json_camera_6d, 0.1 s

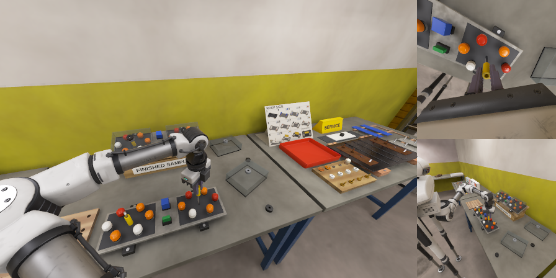R -41 192 538, 0 85 53, 55 -44 71, 16. Base. Camera 584, 0 -85 -53
{"arm": {"position": [-0.041, 0.192, 0.538], "rotation": [-0.835, -0.296, 0.464, 0.551, -0.443, 0.708], "gripper": 0.016}, "base": [0.000, 0.000, 0.000]}

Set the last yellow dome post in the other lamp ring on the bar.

{"arm": {"position": [-0.041, 0.196, 0.541], "rotation": [-0.835, -0.296, 0.464, 0.550, -0.443, 0.708], "gripper": 0.010}, "base": [0.000, 0.000, 0.000]}
